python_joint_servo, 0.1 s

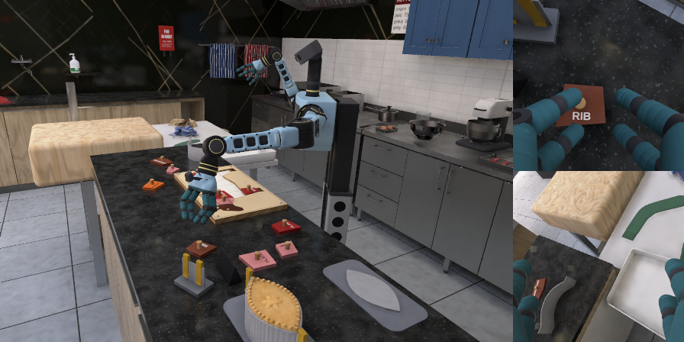R joints -4 78 64 118 83 -101 143, 397 -465 406, 80 -8 -60, -41 -80 -44, 112, tips 19 -66 131, 19 66 131, -19 66 131, -19 -66 131. L joints 111 80 -117 60 -102 66 -46, 464 726 105, 22 40 -89, 87 -49 0, 28, tips 19 22 131, 19 -22 131, -19 -21 131, -19 22 131. Torso joints 786. Base. Camera 258 1689 612, 2 -94 -34, -100 -4 3
right.servo_j([-0.063, 1.369, 1.125, 2.051, 1.451, -1.755, 2.495])
right.gripper.move(0.112)
right.move_thumb(0.019, -0.066, 0.131)
right.move_index(0.019, 0.066, 0.131)
right.move_middle(-0.019, 0.066, 0.131)
right.move_ring(-0.019, -0.066, 0.131)
left.servo_j([1.934, 1.402, -2.035, 1.048, -1.789, 1.156, -0.803])
left.gripper.move(0.028)
left.move_thumb(0.019, 0.022, 0.131)
left.move_index(0.019, -0.022, 0.131)
left.move_middle(-0.019, -0.021, 0.131)
left.move_ring(-0.019, 0.022, 0.131)
torso.move(0.786)
base.move(0.000, 0.000, 0.000)

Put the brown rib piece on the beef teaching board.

left.servo_j([1.840, 1.381, -2.024, 0.866, -1.606, 1.009, -1.139])
left.gripper.move(0.027)
